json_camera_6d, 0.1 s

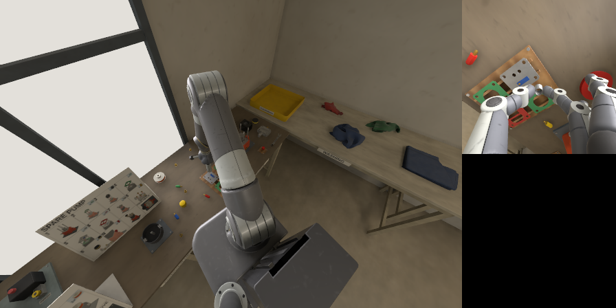R -150 79 1047, -1 55 84, -21 -82 53, 13, tips 0 -20 175, 30 96 176, 0 16 177, -30 95 176. Base. Camera 1786, 0 -60 -80
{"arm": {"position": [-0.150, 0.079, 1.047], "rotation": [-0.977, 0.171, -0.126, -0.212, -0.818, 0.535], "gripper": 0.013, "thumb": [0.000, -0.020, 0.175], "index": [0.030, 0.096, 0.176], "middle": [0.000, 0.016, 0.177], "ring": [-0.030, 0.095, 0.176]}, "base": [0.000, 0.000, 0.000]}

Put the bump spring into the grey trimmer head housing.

{"arm": {"position": [-0.185, 0.115, 1.008], "rotation": [-0.977, 0.172, -0.126, -0.213, -0.814, 0.541], "gripper": 0.000, "thumb": [0.000, -0.012, 0.172], "index": [0.030, 0.096, 0.176], "middle": [0.000, 0.004, 0.172], "ring": [-0.030, 0.095, 0.176]}, "base": [0.000, 0.000, 0.000]}
